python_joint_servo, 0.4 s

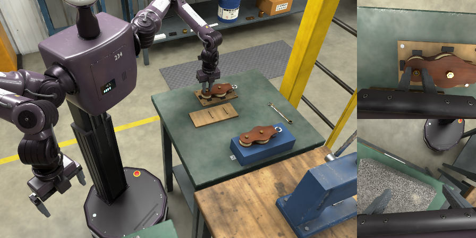R joints 14 132 -6 127 -72 38 125, 331 -389 322, 0 0 -100, 0 100 0, 110. L joints 72 112 -102 118 -62 -7 60, 229 494 57, 0 0 -100, 54 84 0, 22. Torso joints 852. Base. Camera 834 -521 1058, -43 55 -72, 79 61 0
right.servo_j([0.250, 2.297, -0.105, 2.211, -1.250, 0.667, 2.188])
right.gripper.move(0.110)
left.servo_j([1.263, 1.962, -1.778, 2.053, -1.075, -0.117, 1.046])
left.gripper.move(0.022)
torso.move(0.852)
base.move(0.000, 0.000, 0.000)

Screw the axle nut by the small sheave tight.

right.servo_j([0.249, 2.297, -0.106, 2.212, -1.249, 0.666, 2.188])
left.servo_j([1.345, 1.967, -1.832, 2.046, -1.111, -0.130, 1.987])
